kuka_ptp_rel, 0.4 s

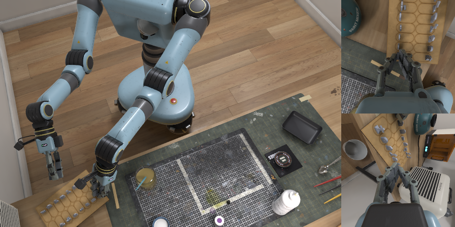R joints 78 -14 49 15 -64 -115, 844 5 817, 66 46 -60, 49 34 80, 0. L joints 91 -5 28 5 -80 159, 830 158 772, 41 -14 -90, -42 -91 -5, 5. Torso joints 177. Camera 991 505 1788, -47 -20 -86, -37 93 -2

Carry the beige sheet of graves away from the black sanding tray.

R: PTP_REL {A1 0.22, A2 -0.13, A3 -1.15, A4 -0.01, A5 0.94, A6 -0.13}
R: GRIP(1.2)
L: PTP_REL {A1 -0.52, A2 -0.08, A3 0.98, A4 -0.27, A5 -0.05, A6 0.04}
L: GRIP(17.2)
